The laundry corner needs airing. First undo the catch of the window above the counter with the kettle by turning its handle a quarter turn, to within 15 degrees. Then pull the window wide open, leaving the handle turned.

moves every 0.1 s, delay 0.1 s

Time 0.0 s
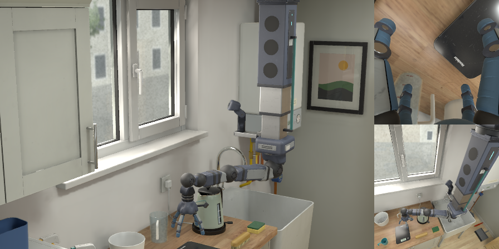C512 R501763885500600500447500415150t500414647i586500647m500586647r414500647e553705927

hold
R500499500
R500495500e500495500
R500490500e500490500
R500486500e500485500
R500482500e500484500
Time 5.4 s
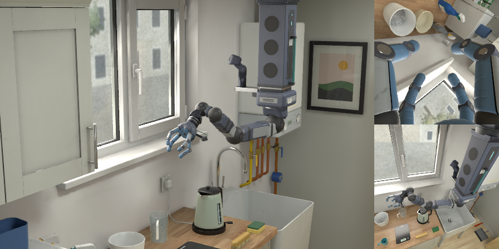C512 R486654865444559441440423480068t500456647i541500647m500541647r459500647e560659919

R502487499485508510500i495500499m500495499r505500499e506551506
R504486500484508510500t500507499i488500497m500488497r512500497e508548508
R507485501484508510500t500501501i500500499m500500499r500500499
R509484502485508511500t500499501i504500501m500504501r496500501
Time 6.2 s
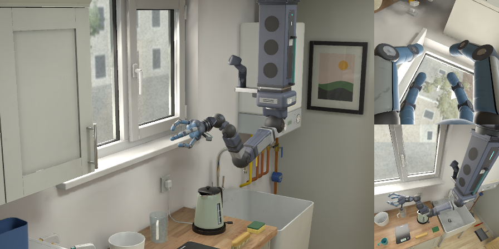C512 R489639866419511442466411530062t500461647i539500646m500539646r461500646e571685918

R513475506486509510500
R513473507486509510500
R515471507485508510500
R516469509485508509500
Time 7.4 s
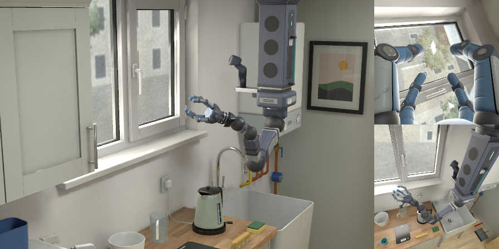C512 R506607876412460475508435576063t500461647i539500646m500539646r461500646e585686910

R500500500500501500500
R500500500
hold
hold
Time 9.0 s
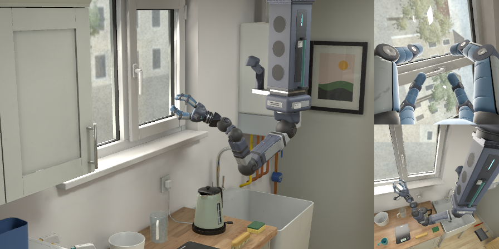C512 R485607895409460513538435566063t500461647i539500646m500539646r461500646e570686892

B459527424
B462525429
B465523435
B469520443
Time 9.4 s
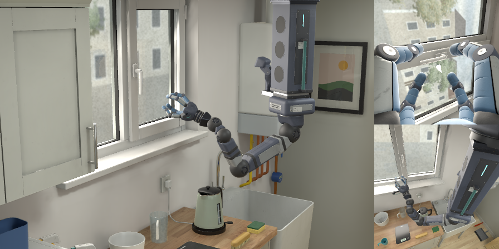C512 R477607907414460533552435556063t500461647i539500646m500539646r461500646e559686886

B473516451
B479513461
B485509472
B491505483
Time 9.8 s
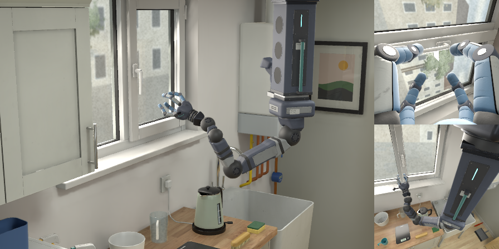C512 R473607916420460544559435548063t500461647i539500646m500539646r461500646e553686884

hold
hold
hold
hold
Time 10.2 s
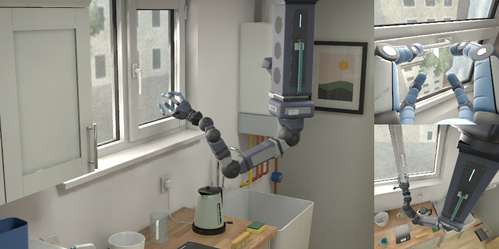C512 R473607917421460546560435547063t500461647i539500646m500539646r461500646e553686884

hold
R495498504
R488496509500500499500
R480492518498501497500
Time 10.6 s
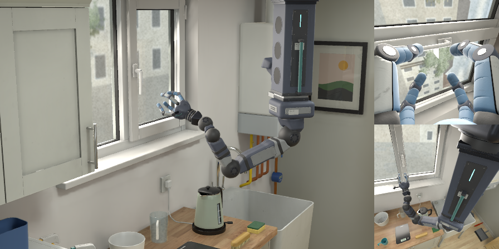C512 R471606919421461546560435547063t500461647i539500646m500539646r461500646e552684885

R474489526497501495500
R471485532496501494500
R471485534495501492500
R470484534495502492500
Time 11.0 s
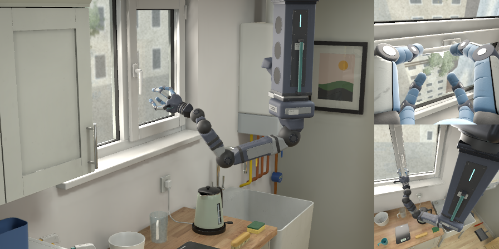C512 R459600932419470550555433549063t500461647i539500646m500539646r461500646e545670893

R470485533495502493500
R473489527497501495500
R476492520498500497500
R479495515
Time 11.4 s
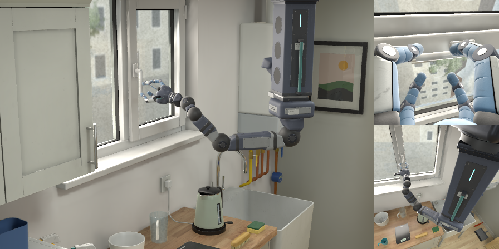C512 R447596943418479553551431552063t500461647i539500646m500539646r461500646e542654901

R483495512t500503499i499500500m500499500r501500500
R486497508t500506499i495500500m500495500r505500500
R489497506t500505500
R493498504t500504500i495500500m500495500r505500500
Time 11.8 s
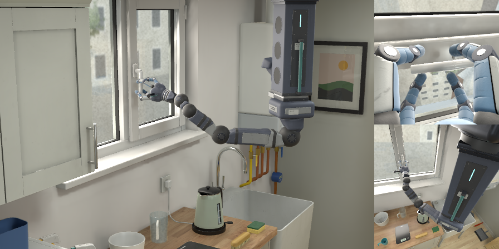C512 R441594948418479553551431552054t500465646i536500646m500536646r464500646e541647905

R496499503t500504500i495500500m500495500r505500500
R498499502t500505500i496500500m500496500r505500500
R498499501t500504500i495500500m500495500r505500500
Rt500504500i495500500m500495500r505500500
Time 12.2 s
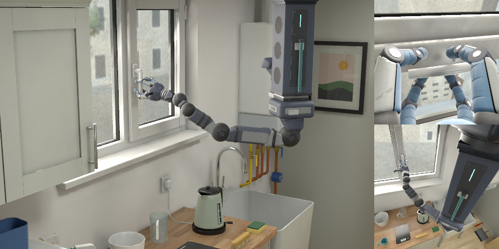C512 R439594949418479553551431552044t500471646i530500646m500530646r470500646e541645906

Rt500504500i495500500m500495500r505500500
Rt500504500i495500500m500495500r505500500
Rt500504500i495500500m500495500r505500500
Rt500504500i495500500m500495500r505500500
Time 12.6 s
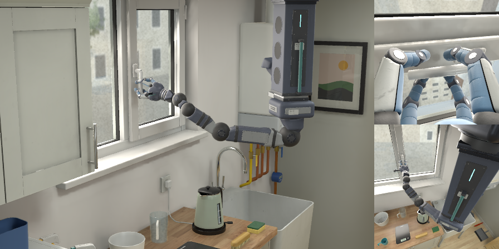C512 R439594949418479553551431552033t500476646i525500647m500525647r476500647e541645906

Rt500504500i495500500m500495500r505500500
Rt500504500i495500500m500495500r505500500
Rt500504500i495500500m500495500r505500500
Rt500504500i495500500m500500499r505500500
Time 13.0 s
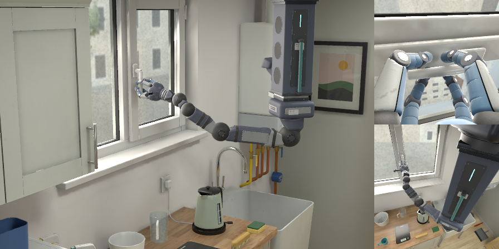C512 R439594949418479553551431552024t500481646i519500647m500521647r481500647e541645906

Rt500504500i495500500m500501499r505500500
Rt500504500i495500500r505500500
Rt500504500i495500500r505500500
R500500500t500504500i495500500r501500500
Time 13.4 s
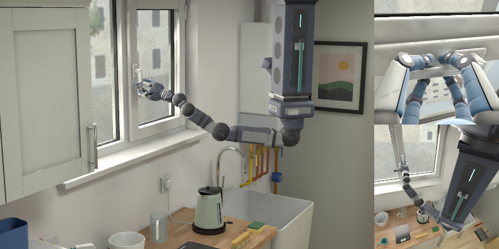C512 R439594949418479553551431552020t500486646i513500647m500522647r486500647e541645906

Rt500504500i494500500r500500499
Rt500504500i494500499
Rt500504500i493500499
Rt500505500i499500499
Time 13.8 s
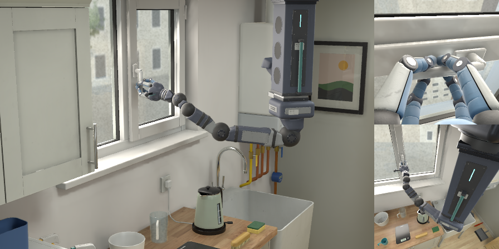C512 R439594949418479553551431552016t500490647i509500648m500522647r485500647e541645906

R501500502502500499500t500505500
R502500504505500497500t500505497i489500494m500492497r508500496
R503498508509500495500t500516489i473499483m500476488r524500486
R505497512513500493500t500526480i461499469m500465477r535500474
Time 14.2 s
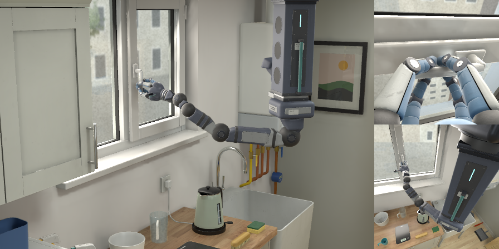C512 R439593949416479551547426547010t500492647i507501647m499518645r490500645e541647907

R507496517516500492500t500529477i459499464m502465475r534500472
R508494520517501492500t500527479m504469478r532499474
R507491521517501493500t500527479i462498466r532499473
R506488522517501493500m505471479
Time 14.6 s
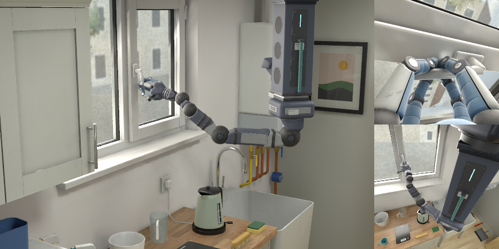C512 R441593953413479545537411528003t500494645i505503645m497513643r493501643e541651914

R505486522517501493500t500526480m503470477
R503483522517501494500
R503482521518500494500r531499474
R504481519518500494500
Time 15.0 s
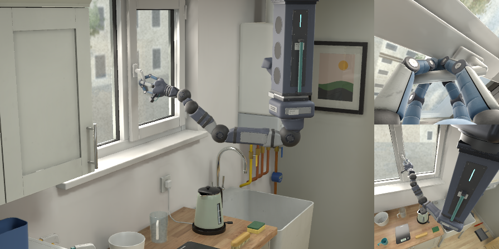C512 R441589959411478540527404505001t500494645i504503645m498511642r494501642e542650921

R505480517517500494500
R504479516517501495500
R504477515518501495500
R504476513517500495500
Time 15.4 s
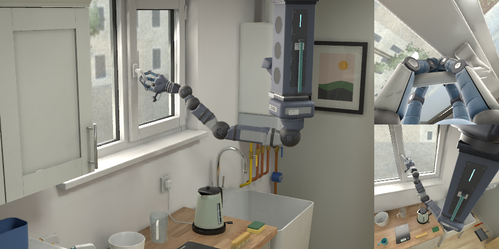C512 R441585963409477535517403480000t500494645i505502645m498510642r494501642e543646928

R504475512517500496500
R503474510517500496500
R503474508517501496500
R504474506517501497500
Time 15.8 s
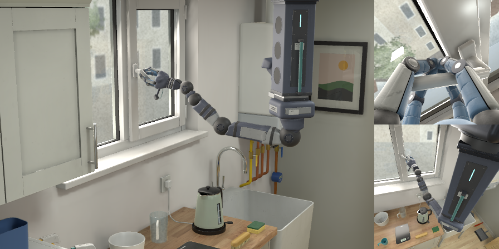C512 R442580965407477529509411456000t500494645i505502645m498510642r494501643e545642933

R503474504517500497500
R503474503518500497500
R503474501518500497500
R502474499517500498500
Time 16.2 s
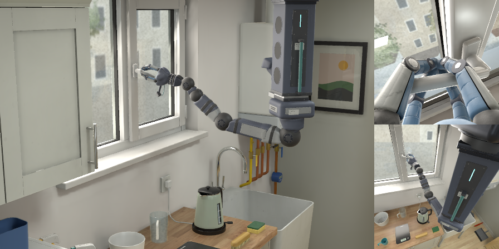C512 R442575966406476524503425434000t500494645i505502645m498510642r494501642e547637937

R501475498515500498500
R501477498512500499500
R503477496508500500500
R506480495503498501500
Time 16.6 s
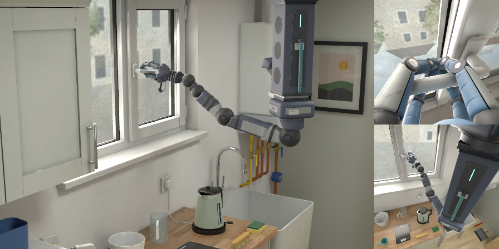C512 R442571966405475520500439421000t500494645i505502645m498510642r494501642e549631939

R514483491501496503500
R524486487500494504500
R535489484500492504500
R543493482500490504500
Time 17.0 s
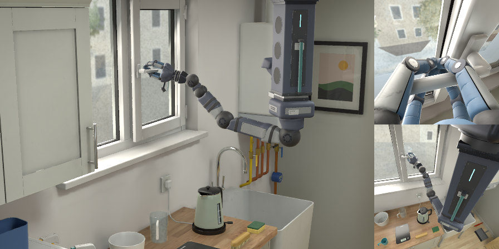C512 R451571961405471511508441420000t500494645i505501646m499510642r494501642e549641944

R548495483500489504500
R550496485499489504500
R552497488499488504500
R552497491499488503500
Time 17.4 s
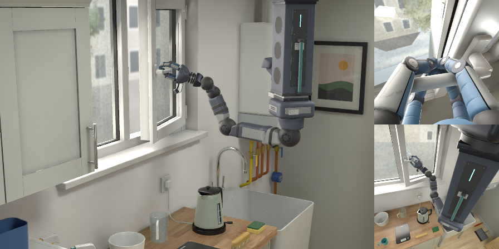C512 R473570954407464496525443422000t500494645i505502645m498510642r494501642e556650956

R552499494498488503500
R552500497498488503500
R552499499498488502500
R552499502498489502500
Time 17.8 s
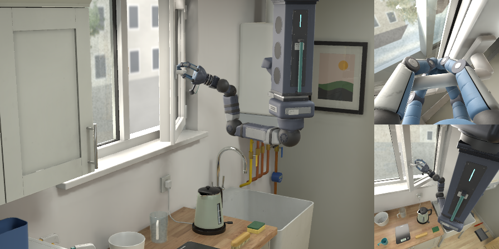C512 R495570951410459482540444428000t500494645i505502645m498510642r494501642e567653970

R552499506497490502500
R552499509497490502500t500524482i465498469m502476481r528500477
R551498511496491502500t500526480i462498466m502473478r531499474
R551498514496491502500
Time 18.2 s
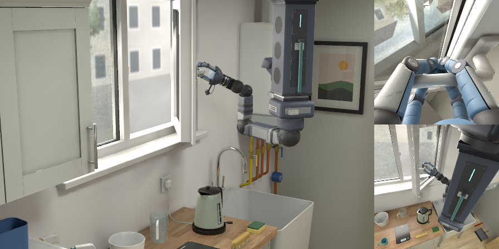C512 R518570954415455472552442437000t500494645i505503645m498510642r494501642e584655983

R550498517496492501500
R550498520496492501500
R548499523495492501500
R547499525495493500500t500524483i465497471m502475482r528499478
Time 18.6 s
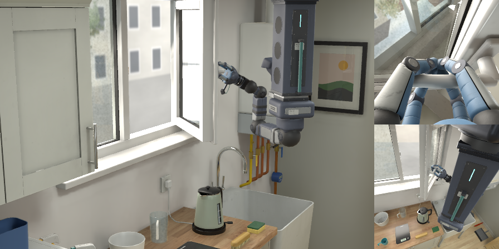C512 R539570962420452465560440447000t500494645i504503645m498510642r494501642e604658991

R545500527495494499500t500526480i463497466m502472478r531499474
R544500530495494499500
R541500531495494499500i462497466
R537500531495495499500
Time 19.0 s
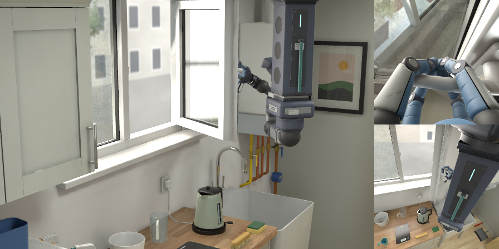C512 R558570974422450462563435457000t500494645i504503645m498510642r494501643e623660994

R532500530496496498500
R527499527496497498500
R521499523497498498500
R516500519498498498500
